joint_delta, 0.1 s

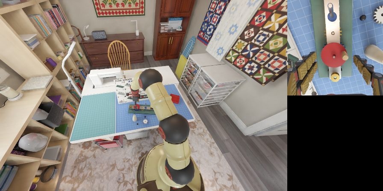R joints -7 33 29 81 0 38 117, 652 79 104, -1 0 -100, -94 34 1, 88. Torso joints 255. Camera 55 171 988, 61 -18 -77, -28 -96 0

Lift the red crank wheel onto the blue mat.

R500504502498497490502500
